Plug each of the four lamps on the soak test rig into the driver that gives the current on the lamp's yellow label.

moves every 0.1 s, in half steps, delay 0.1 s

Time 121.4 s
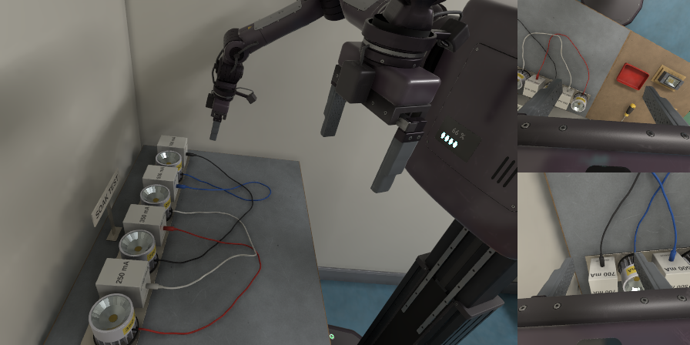C538 R480643480484599499501499400080e552530469 L536558336500600500536500407110e586467275

done
